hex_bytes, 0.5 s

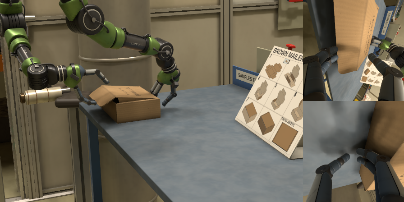R 17 504 1956, -30 94 16, -87 -20 -45, 16, tips 0 -17 145, 12 15 146, -12 15 146. L -217 429 1866, 75 60 25, 57 -80 19, 73, tips 0 45 146, 12 -45 146, -12 -45 147. Base. Camera 536, -1 25 97, 100 4 0

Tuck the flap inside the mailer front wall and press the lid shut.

800800800800800800DAE80080080080080F7FB80081680880986582980080080088B80080080080080D80B8008107FE800800800
